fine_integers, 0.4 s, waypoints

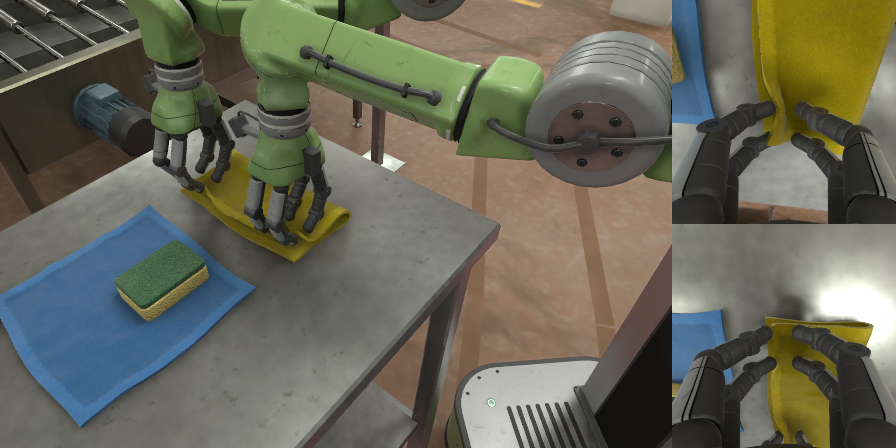R 685 -216 884, 4 5 -100, -68 -73 -7, 18, tips 18 -18 146, 18 16 146, -18 16 146, -18 -16 146. L 549 -93 885, 5 5 -100, -68 -73 -7, 18, tips 18 18 146, 18 -17 146, -18 -16 146, -18 16 146. Camera 511 403 1358, -3 -72 -69, -100 7 -2
68501,-21567,88409,-28613,11268,-337,1789,1817,-1818,14620,1842,1571,14577,-1842,1594,14602,-1842,-1634,14600,54875,-9336,88468,-28599,11276,-356,1831,1833,1781,14621,1842,-1650,14586,-1842,-1608,14593,-1842,1583,14558

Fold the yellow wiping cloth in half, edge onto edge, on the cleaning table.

70226,-19790,90898,-28613,11269,-371,3015,1817,-2295,14646,1842,2348,14683,-1842,2364,14610,-1842,-2412,14643,56571,-7484,90930,-28600,11276,-370,3038,1833,2330,14659,1842,-2414,14649,-1842,-2317,14625,-1842,2300,14598
